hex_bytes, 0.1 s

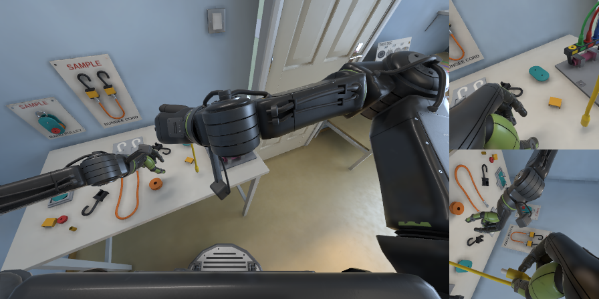R -104 262 284, -5 61 79, -100 0 -7, 3, tips 17 33 125, 16 59 126, 7 45 63, -10 43 56, -22 42 51. L -239 477 320, 37 92 13, 33 0 -94, 22, tips 15 -21 124, 15 -72 125, 7 -43 74, -10 -40 66, -21 -39 59. Base. Head 0 50. Camera 1393, 0 77 64, 100 0 0

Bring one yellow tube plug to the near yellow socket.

834802823800800800FFF8008008008008008008008008008008008008008008008178138AB80C8007EFC64800800800800800800800800800800800800800800800800800800800800
